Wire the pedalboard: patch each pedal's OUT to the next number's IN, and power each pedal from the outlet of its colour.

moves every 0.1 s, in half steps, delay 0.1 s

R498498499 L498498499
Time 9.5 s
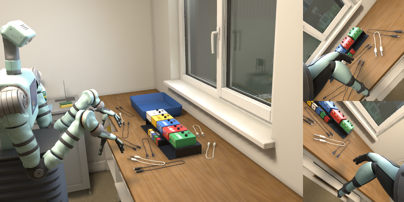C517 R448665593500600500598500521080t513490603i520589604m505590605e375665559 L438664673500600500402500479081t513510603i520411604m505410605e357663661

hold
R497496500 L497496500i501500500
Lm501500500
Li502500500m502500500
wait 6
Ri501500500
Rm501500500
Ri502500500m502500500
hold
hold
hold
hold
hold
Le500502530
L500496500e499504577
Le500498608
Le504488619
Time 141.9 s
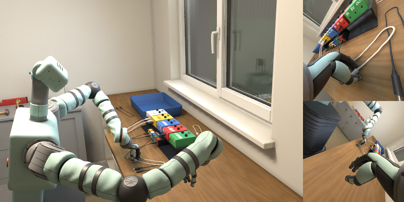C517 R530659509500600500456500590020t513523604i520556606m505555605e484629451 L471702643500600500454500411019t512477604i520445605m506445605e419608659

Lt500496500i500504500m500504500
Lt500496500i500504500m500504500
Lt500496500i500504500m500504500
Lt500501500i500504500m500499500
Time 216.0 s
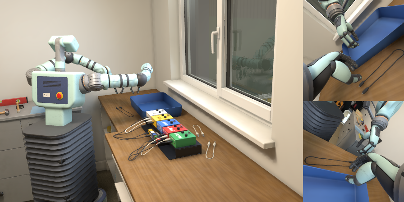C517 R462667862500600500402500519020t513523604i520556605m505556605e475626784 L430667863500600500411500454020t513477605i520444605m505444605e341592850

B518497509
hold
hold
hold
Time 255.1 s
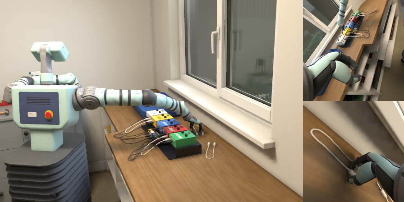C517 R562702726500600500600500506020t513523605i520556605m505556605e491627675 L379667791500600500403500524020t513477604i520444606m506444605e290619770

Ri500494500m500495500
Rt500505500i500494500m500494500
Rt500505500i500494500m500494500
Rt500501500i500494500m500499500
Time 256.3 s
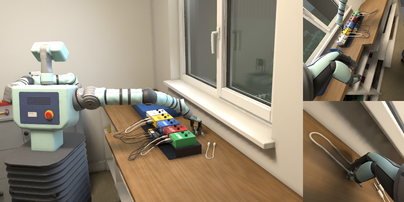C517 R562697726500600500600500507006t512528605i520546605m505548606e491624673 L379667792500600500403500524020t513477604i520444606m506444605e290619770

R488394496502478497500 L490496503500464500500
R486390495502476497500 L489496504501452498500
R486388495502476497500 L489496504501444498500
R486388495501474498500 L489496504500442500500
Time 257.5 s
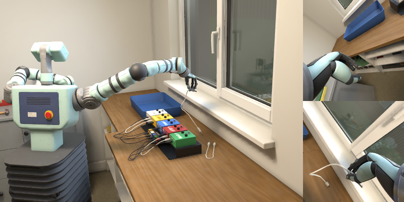C517 R555627724507600507582491557006t512528605i520546606m504548606e481586655 L373667795500600500444500417020t513477604i520444606m506444605e287602768

R476392499501474496500 L489496504500440500500
R466396504502474497500 L489498504500440500500
R453404512502476497500 L489498504500440500500e554474496
R436416521502476497500 L490496503500444500500
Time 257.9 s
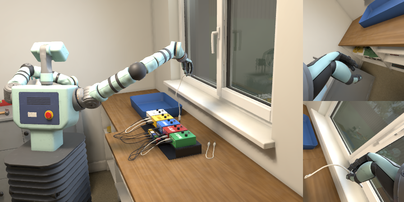C517 R549605725508599509569488572006t512528605i520546606m504548606e480585654 L371667796500600500486500401020t513477604i520444606m506444605e296598769

R421434527504478498500 L490496503500452500500
R409454533503482500500 L492498501500464500500
R401468540503484500500 L494496501500476500500
R399480543503486500500
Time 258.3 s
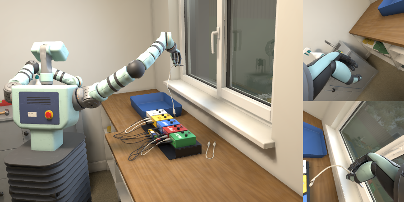C517 R532592732508599512557485581006t512528605i520546606m504548606e478582652 L370667797500600500519500402020t513477604i520444606m506444605e304593767

R420490532503492500500
R461496515502496501500
R489498501
hold
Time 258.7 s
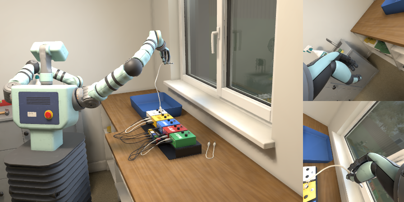C517 R519590738508599513552484584006t512528605i520546606m504548606e476579650 L370667797500600500521500402020t513477604i520444606m506444605e306593767

hold
hold
hold
L496498499
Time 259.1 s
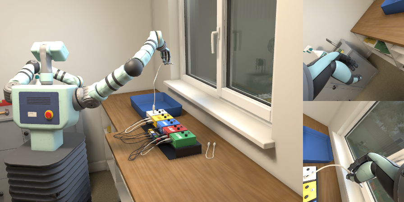C517 R519591737508599514552484584006t512528605i520546606m504548606e476579650 L370667797500600500521500402020t513477604i520444606m506444605e306593767

L496498499
R497498498
hold
hold
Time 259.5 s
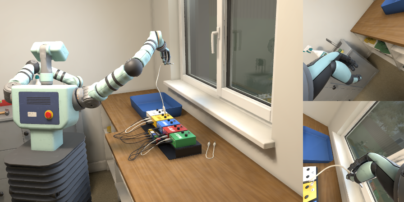C517 R519591737508599514552484584006t512528605i520546606m504548606e476579650 L370667798500600500521500402020t513477604i520444606m506444605e306593767

hold
hold
hold
hold
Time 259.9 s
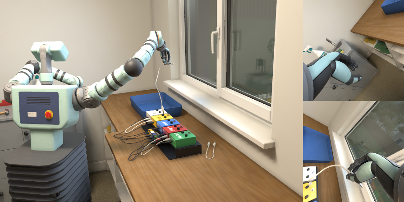C517 R519591737508599514552484584006t512528605i520546606m504548606e476579650 L370667798500600500521500402020t513477604i520444606m506444605e306593767

Re508512506
Re514522508
Re518526509
Re520526510
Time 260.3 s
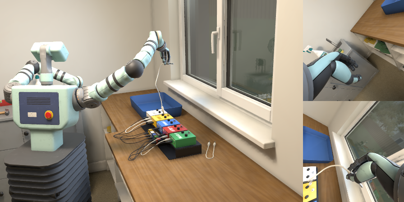C517 R519591737508599514552484584006t512528605i520546606m504548606e477581650 L370667798500600500521500402020t513477604i520444606m506444605e306593767

R493496500e517524511
R462494513500496500500e513516510
R423490531501492498500e509508512
R401488540503490500500e510508520
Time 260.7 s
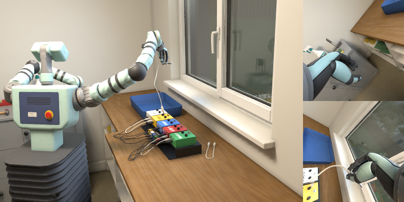C517 R514590740507599514550484585006t512528605i520546606m504548606e480586651 L370666798500600500521500402020t513477604i520444606m506444605e306593767

R397490542503488500500
R399490543503488500500
R401490543502488501500
R401490543502488501500e528544588
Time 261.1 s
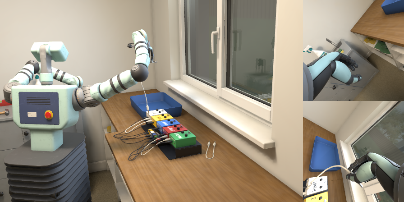C517 R489589751507598516542482589006t512528605i520546606m504548606e485591662 L369667798500600500521500402020t513477604i520444606m506444605e306593767

R400490541503488500500e518534595
R397488542503488500500e507524599
R397490542503490500500
R397490542503490500500
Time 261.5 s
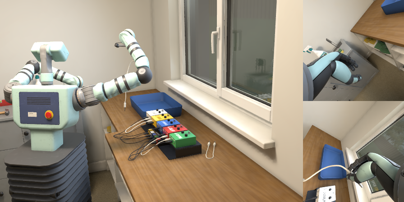C517 R471587759506598518536481591006t512528605i520546606m504548606e487596677 L370667798500600500521500402020t513477604i520444606m506444605e306593767

R400488541502488501500
R400490541502488501500
R400490541503488500500
R400490541503488500500
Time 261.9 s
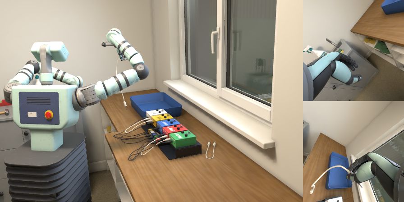C517 R449586769505598520528479594006t512528605i520546606m504548606e483594695 L370667798500600500521500402020t513477604i520444606m506444605e306593767

R400490541503488500500
R401490540504488501500e450494578
R400490541504488501500e443494577
R401490543503488500500e441494570
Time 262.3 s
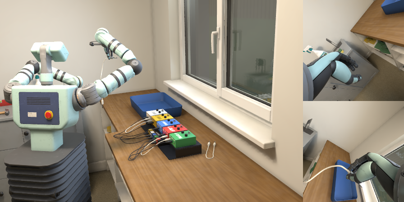C517 R424584780504597522518477596006t512528605i520546606m504548606e470590716 L370667798500600500521500402020t513477604i520444606m506444605e306593767

R403490541503490500500e434492566
R401490540503490500500e430494562
R400490541504488501500e426502559
R403490541504488501500
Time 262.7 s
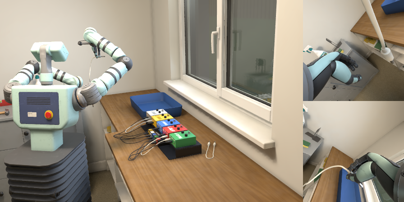C517 R405582789503597524512476596006t512528605i520546606m504548606e458588726 L369667798500600500521500402020t513477604i520444606m506444605e306593767

R409494539503490500500
R427490529503492500500
R447492520504494501500
R471494511504496501500
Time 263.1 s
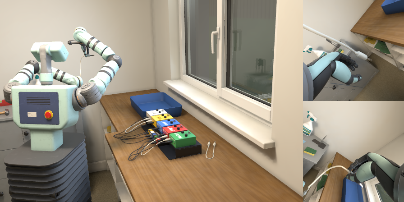C517 R386581797501597525504475597006t512528605i520546606m504548606e440586736 L369667798500600500521500402020t513477604i520444606m506444605e306593767

R492498501502498501500
hold
hold
hold
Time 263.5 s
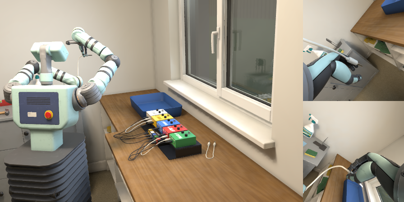C517 R385581798501597526504474597006t512528605i520546606m504548606e439586736 L369667798500600500521500402020t513477604i520444606m506444605e306593767

R500496497
hold
R502496497 L501496498
hold
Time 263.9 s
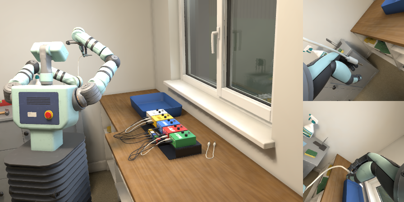C517 R385581798501597526504474597006t512528605i520546606m504548606e439586736 L369667798500600500521500402020t513477604i520444606m506444605e306593767

hold
hold
hold
hold
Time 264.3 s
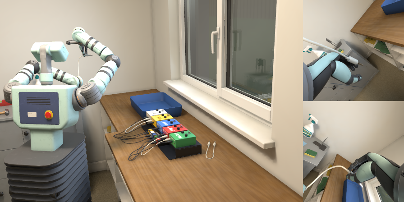C517 R385581798501597526504474597006t512528605i520546606m504548606e440586736 L370667798500600500521500402020t513477604i520444606m506444605e306593767

hold
hold
B497498495
B491494484
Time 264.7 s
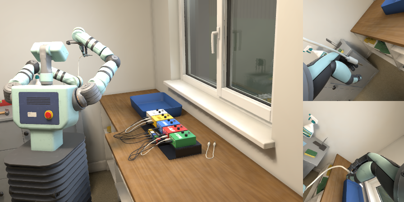C517 R386581798501597526504474597006t512528605i520546606m504548606e440586736 L370667798500600500521499402020t513477604i520444606m506444605e306593767

B483490470
R508492486 L506492489 B475486458
B468483447
B464480438
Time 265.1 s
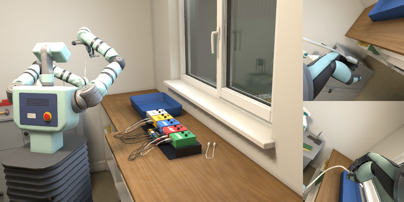C517 R402581785503597525514474596006t512528605i520546606m504548606e449586721 L387667786500600499511499401020t513477604i520444606m506444605e317592763

B460479432
B457478428
B456477426
B457477427
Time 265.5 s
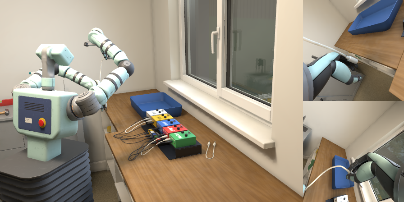C517 R436581746509597524536474590006t512528605i520546606m504548606e466586670 L421667751500600499487499401020t513477604i520444606m506444605e350593744

B459478432
B463480438
B469483446
B475487457
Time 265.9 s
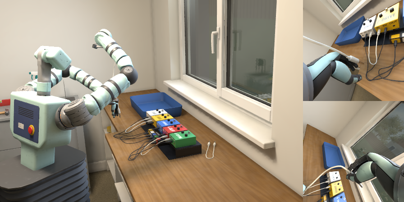C517 R454581713513597523551474582006t512528605i520546606m504548606e470586638 L440666721500600500470500405020t513477604i520444606m506444605e367593729

B482490469
B490494482
B497497492
B500496490
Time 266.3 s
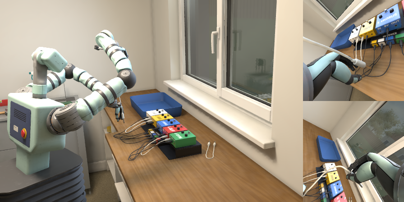C517 R460581698515597521558474577006t512528605i520546606m504548606e469587618 L447666707500600500462500407020t513477604i520444606m506444605e376593719

B502491479
B503485465
B503480453
R505496484 B503476444
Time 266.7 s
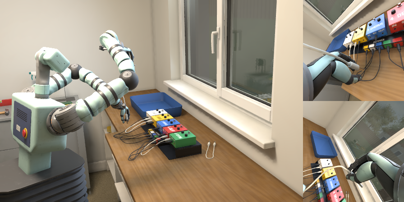C517 R470581688517597519564474573006t512528605i520546606m504548606e473586608 L458667698500600499455499411020t513477604i520444606m506444605e387593714

B503473436
B503471430
B503469427
B503469426
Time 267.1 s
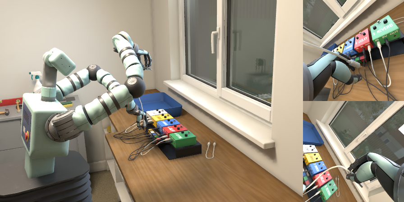C517 R494581654520597516577474558006t512528605i520546606m504548606e480586577 L484667666500600499438499422020t513477604i520444606m506444605e416593699

B503470427
B503471432
B503474439
B503478447
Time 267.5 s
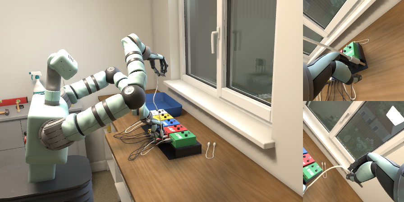C517 R511581613523597511588474540006t512528605i520546606m504548606e481586541 L504667627500600500423500437020t513477604i520444606m506444605e445593674

B502482457
B502487470
B501493483
hold
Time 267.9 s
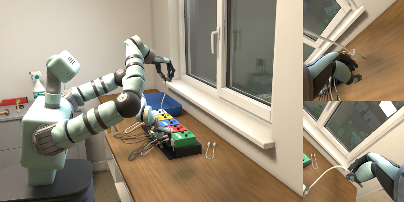C517 R517581590524597509592474530006t512528605i520546606m504548606e478586520 L511666605500600500416500446020t513477604i520444606m506444605e460593656

hold
hold
hold
hold
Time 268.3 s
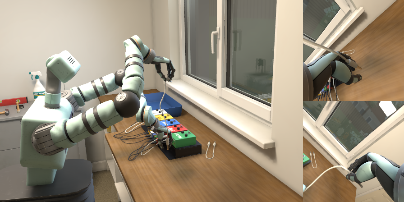C517 R516581591525597508592474530006t512528605i520546606m504548606e477586518 L511667605500600499415499447020t513477604i520444606m506444605e461593654

hold
hold
hold
hold
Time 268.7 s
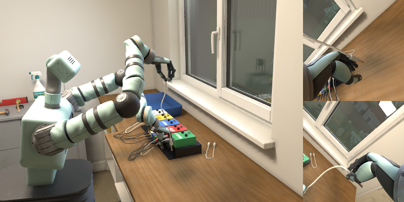C517 R517581590524597508592474529006t512528605i520546606m504548606e477586518 L511667605500600500415500447020t513477604i520444606m506444605e461593654

hold
hold
hold
hold
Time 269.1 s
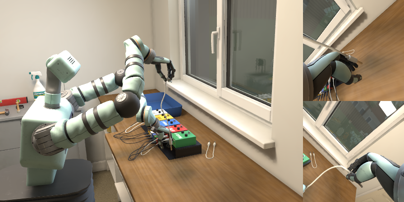C517 R517581590525597508592474530006t512528605i520546606m504548606e477586518 L511667605500600500415500447020t513477604i520444606m506444605e461593654

hold
hold
R497500500
R500520497499498504500
R501544496497498510500
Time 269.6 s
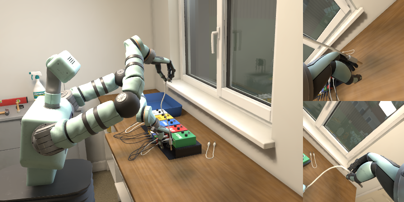C517 R517582590525597508592474530006t512528605i520546606m504548606e477587518 L511667605500600500415500447020t513477604i520444606m506444605e461593654

R501564498493500515500
R500576500494500518500
R500580500495500519500
R501580498494500518500
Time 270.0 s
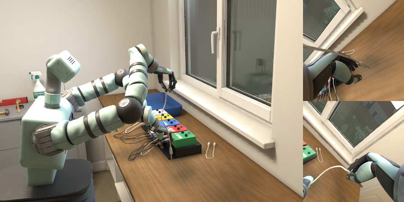C517 R517595590514599505594485531006t512528605i520546606m504548606e479592516 L511667605500600500415500447020t513477604i520444606m506444605e461593655

R500578493495500516500e512548494
R505576481496500515500e511554486
R511566463497500510500
R514556445
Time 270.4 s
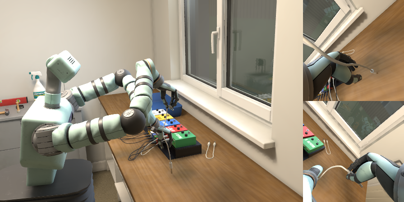C517 R518614588502600501595498531006t512528605i520546606m504548606e482602513 L511667605500600500415500447020t513477604i520444606m506444605e461593654

R516552437
R518550438
R518552441
R518552441
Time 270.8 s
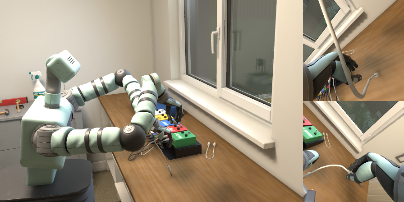C517 R522626575500600501595500531006t512528605i520546606m504548606e481612501 L511667605500600500415500447020t513477604i520444606m506444605e461593654

R517554442
R516558444e483554459
R515560448
R514564453
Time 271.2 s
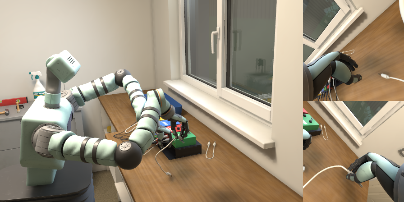C517 R527641561500600501595500531006t512528605i520546606m504549606e476626488 L511667605500600500415500447020t513477604i520444606m506444605e461593655

R511566456
R511568460
R510570465
R508574470
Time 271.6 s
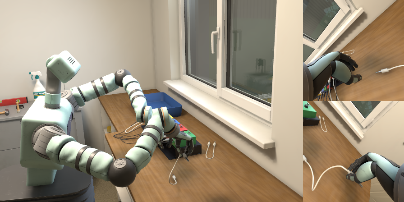C517 R530655552500600501595500531006t512528605i520546606m504549606e472633482 L511667605500600500415500447020t513477604i520444606m506444605e461593655

R506576472
R508576470 L500498500
R510570465 L508504486
R511562456498500499500 L519510469
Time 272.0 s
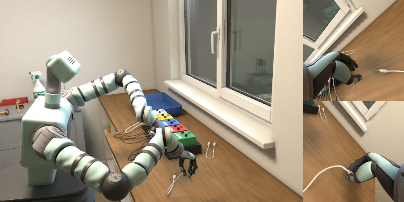C517 R532672545500600501595500531006t512528605i520546606m504549606e467642478 L511667605500600500415500447020t513477604i520444606m506444605e461593654

R517548442 L531516453
R521532430 L540520442
R523516424 L544524436
R522504426 L543528437501500498500
